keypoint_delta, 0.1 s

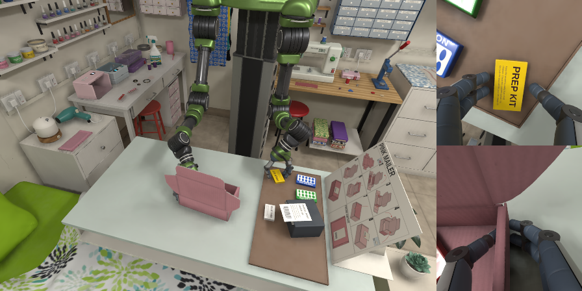R -143 823 670, -22 70 -68, -95 0 31, 6, tips 0 -16 144, 12 7 147, -12 7 145. L 288 820 804, 3 99 -12, -99 1 -17, 59, tips 0 39 146, 12 -37 147, -12 -37 146. Base. Camera 1156, 1 63 78, 100 -2 0

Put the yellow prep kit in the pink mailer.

R500502500495500502506499498t500504499i500493497m500499500 L501502500507499502489500499t500496500i500504500m500504501 B500500500
